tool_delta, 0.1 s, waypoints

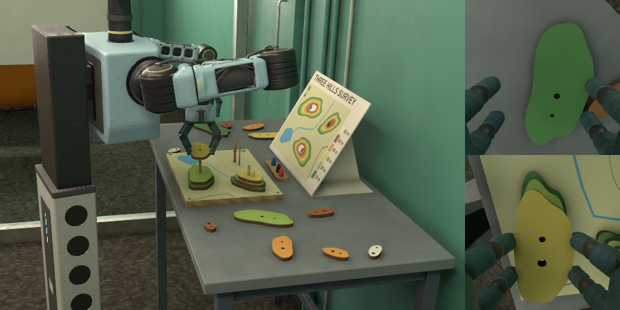R -76 589 1689, 0 100 0, 100 0 10, 45, tips 19 -30 130, 19 32 131, -19 32 131, -19 -31 131. L -81 641 2204, 0 100 -2, 63 1 78, 76, tips 18 46 131, 19 -46 131, -19 -46 131, -19 46 131. Base. Camera 1521, 1 34 94, 100 -3 0

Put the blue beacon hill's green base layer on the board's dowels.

R500500500500500500486t500528490i500458480m500457481r500541481 L520524504499501495501t500500500 B500500500
